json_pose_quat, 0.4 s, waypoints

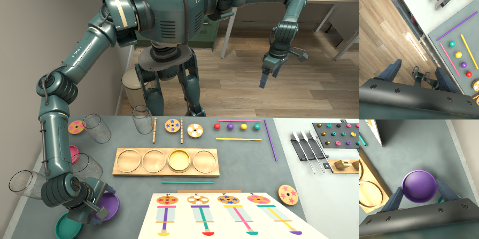R 546 -492 75, 12 13 -98, 74 -67 0, 83. L 393 292 164, 17 5 -98, 26 -97 0, 88. Base. Camera 718 -321 726, -47 26 -84, 45 89 2
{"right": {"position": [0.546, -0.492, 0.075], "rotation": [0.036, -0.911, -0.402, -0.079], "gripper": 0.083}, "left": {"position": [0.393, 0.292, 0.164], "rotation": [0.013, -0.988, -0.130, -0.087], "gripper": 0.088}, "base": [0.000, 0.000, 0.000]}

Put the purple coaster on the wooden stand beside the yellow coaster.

{"right": {"position": [0.515, -0.419, 0.102], "rotation": [0.038, -0.911, -0.403, -0.079], "gripper": 0.072}, "left": {"position": [0.392, 0.292, 0.164]}}
